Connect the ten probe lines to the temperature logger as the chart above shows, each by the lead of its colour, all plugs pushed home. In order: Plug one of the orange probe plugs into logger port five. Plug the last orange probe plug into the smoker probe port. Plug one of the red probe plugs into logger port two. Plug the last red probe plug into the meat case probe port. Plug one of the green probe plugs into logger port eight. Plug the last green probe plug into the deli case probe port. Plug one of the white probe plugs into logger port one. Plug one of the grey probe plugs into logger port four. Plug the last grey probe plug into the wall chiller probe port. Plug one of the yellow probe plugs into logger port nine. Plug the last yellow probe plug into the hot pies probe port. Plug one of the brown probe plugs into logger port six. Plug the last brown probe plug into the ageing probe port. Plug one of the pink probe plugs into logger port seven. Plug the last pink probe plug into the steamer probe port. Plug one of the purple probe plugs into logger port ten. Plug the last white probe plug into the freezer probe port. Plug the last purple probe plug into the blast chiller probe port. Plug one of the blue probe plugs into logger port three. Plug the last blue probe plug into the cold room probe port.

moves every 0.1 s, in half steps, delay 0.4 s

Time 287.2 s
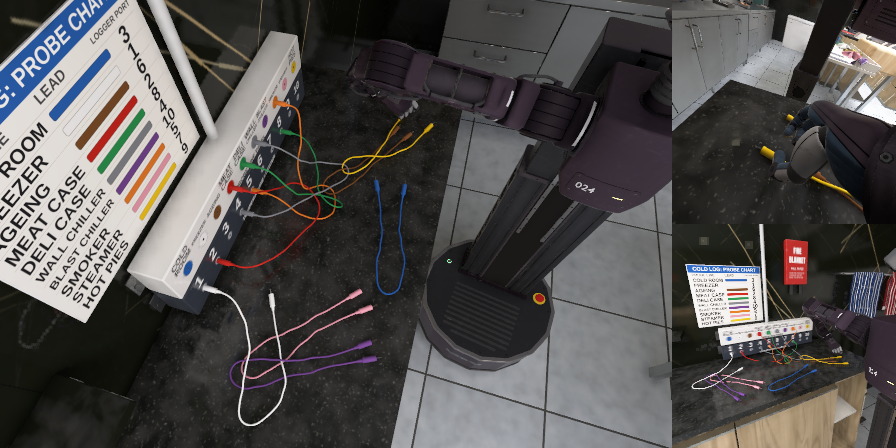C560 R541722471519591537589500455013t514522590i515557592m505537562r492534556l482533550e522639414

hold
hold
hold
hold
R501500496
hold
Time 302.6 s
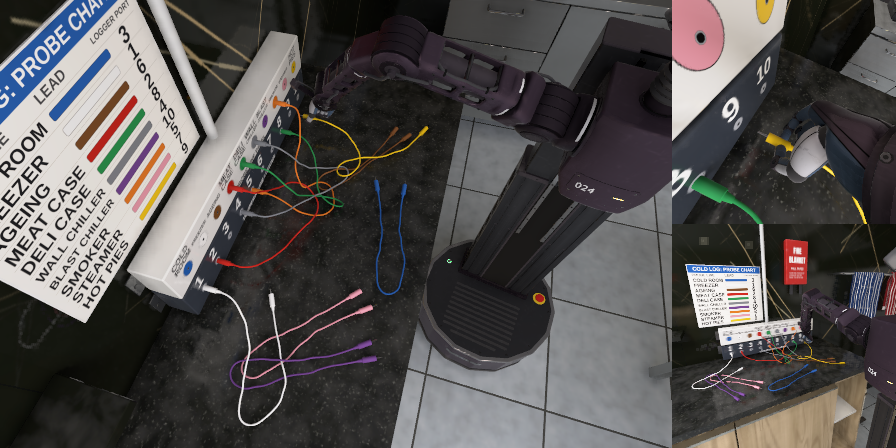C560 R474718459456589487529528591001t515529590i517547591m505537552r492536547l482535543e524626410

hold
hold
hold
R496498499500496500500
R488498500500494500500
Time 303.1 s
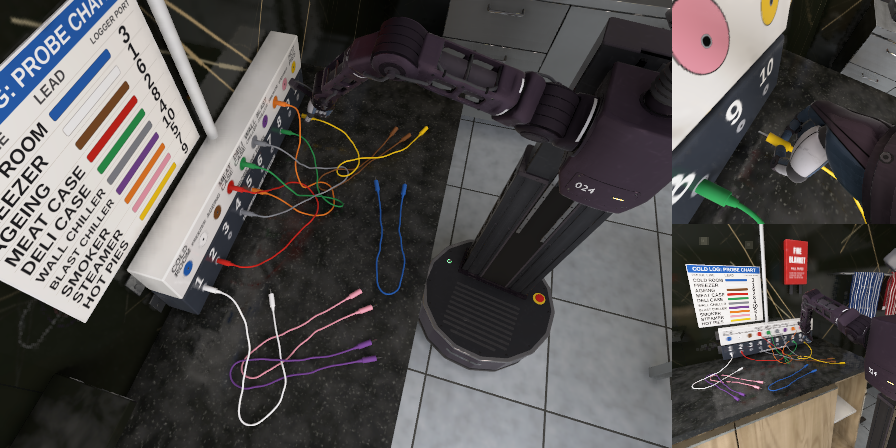C560 R473718459455589487529528591002t516528591i515547591m505537552r492536547l482535543e524627411

R486498502500494500500
R487500502500494500500
R492500501
R498498500
hold
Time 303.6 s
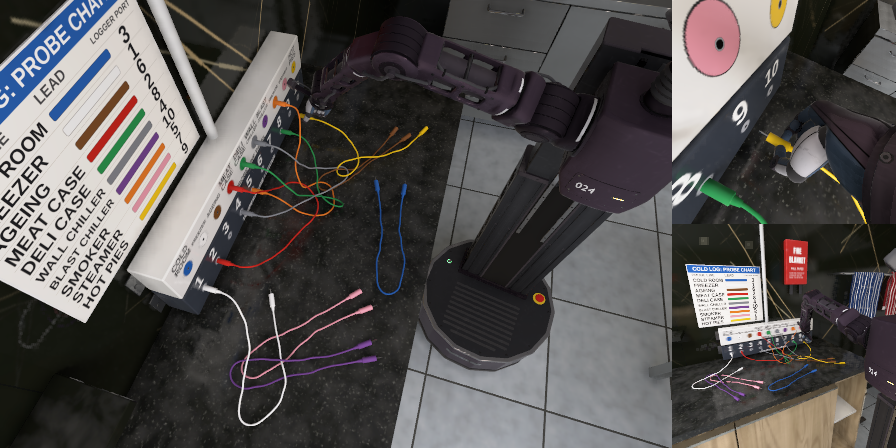C560 R471718459456589486527528592002t516528590i515547591m505537552r492536547l482535543e524627412

hold
hold
R500498500500498500500
R500498502502496502500
R497498504
R493498503500498500500
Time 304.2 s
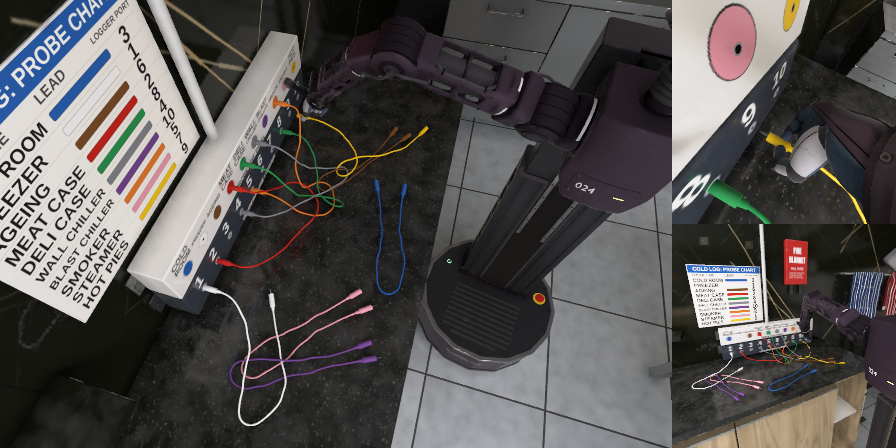C560 R470718460456589485525528593002t516528590i515547591m505537552r492536547l482535543e524628413

R492498501
R494500501
R494500501
R494500501
R496498499
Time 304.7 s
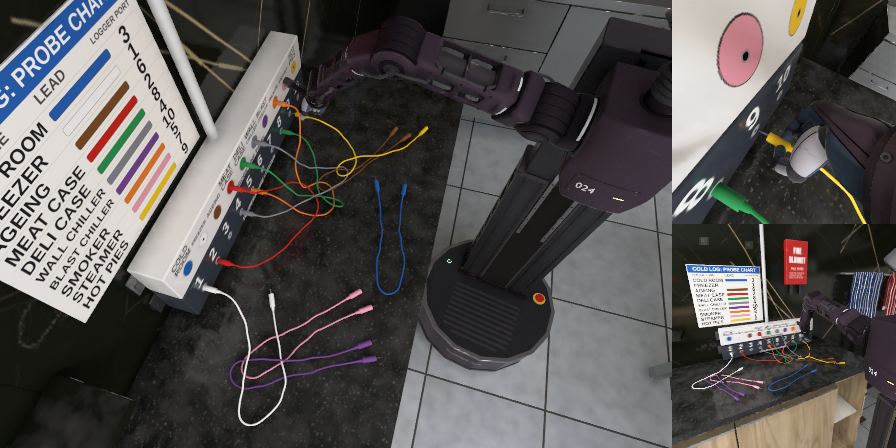C560 R468718461456588484523528593002t516528590i515547591m505537552r492536547l482535543e524629414

hold
Rt501507497
hold
Rt501508496i501493496
Rt502510495i502492495
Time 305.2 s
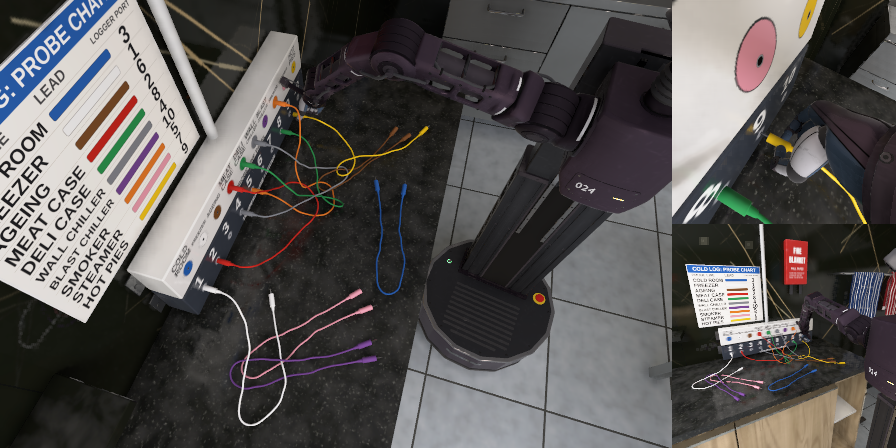C560 R467718461456589484523528593002t515528590i515547591m505537552r492536547l482535543e524630415

Rt502511495i502490494
Rt502512494i502489493
Rt502513493i501487492
Rt503519489i502482487
Rt503520488i503481486
R498498498501502504500t503519489i503482487
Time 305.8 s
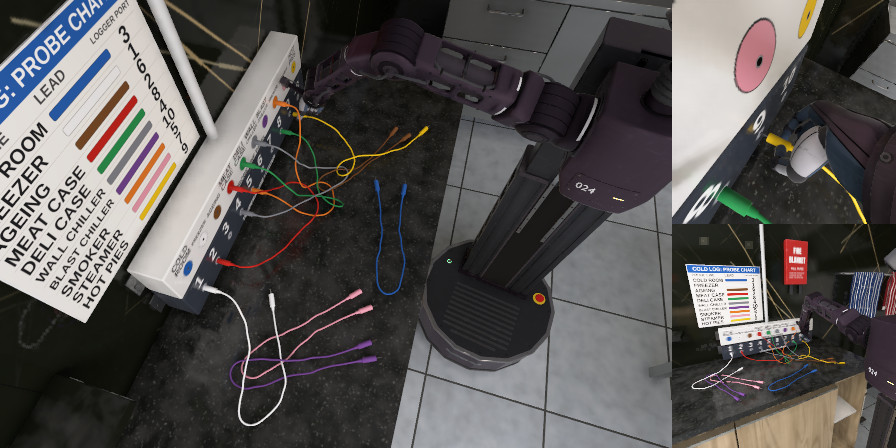C560 R467718461456589484523528593001t515529590i517547592m505537552r492536547l482535543e524630415

R496498497504506513500t503517491i503484489
R492498499505510517500t503514493i503487492
R490498498505510517500t503516491i503485490
R488498498504510511500t504518490i504483488
R490498500501508504500t504520488i505481486
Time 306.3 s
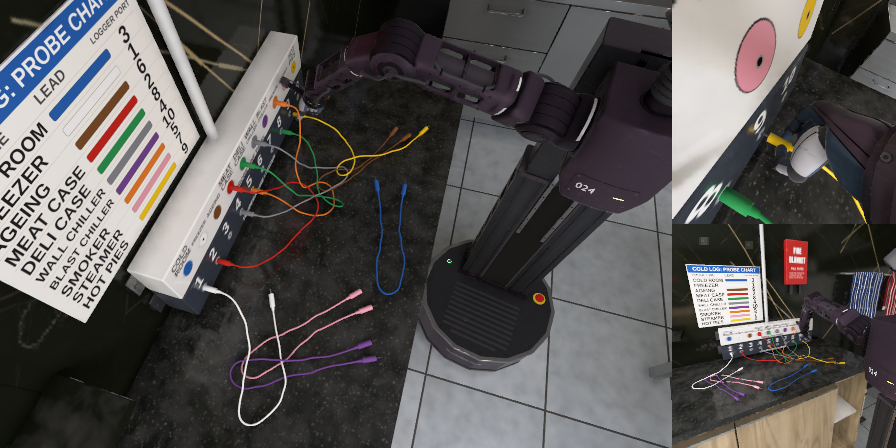C560 R467718461454588485524528593001t515529590i516547591m505537552r492536547l482535543e524630415

R486496500500506502500t505521487i505481485
R484496501500506500500
R482498501500506500500t505520487
R479498502
hold
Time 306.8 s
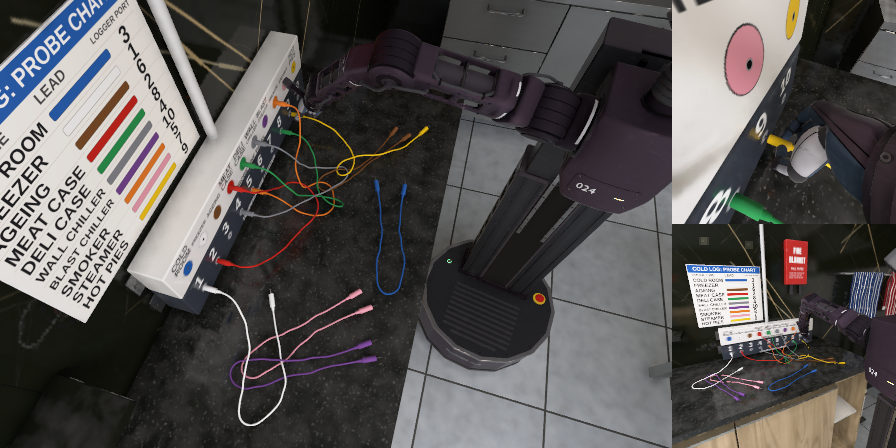C560 R465718461446584492529528592001t514529590i515547592m505537552r492536547l482535543e522632410

hold
R488498500t504520487
hold
hold
hold
